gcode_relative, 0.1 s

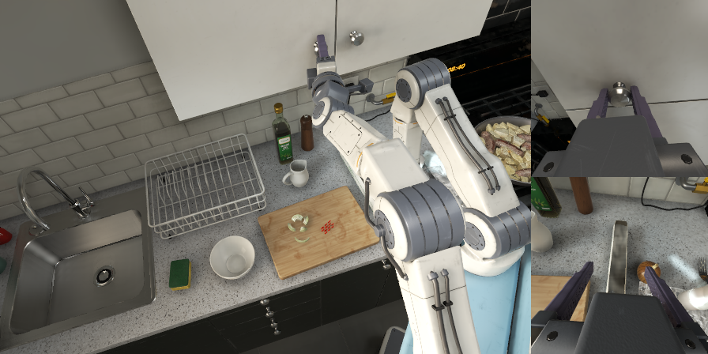R 609 -482 129, 53 -53 -67, -71 -71 0, 80. L 746 -386 616, 49 -87 0, 0 0 100, 33. Camera 441 303 1088, 39 -49 -78, -86 -49 -13

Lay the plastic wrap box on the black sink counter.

T2 G91 G1 X0.0 Y0.0 Z0.0 A0.0 B0.0 C0.0 S50.7
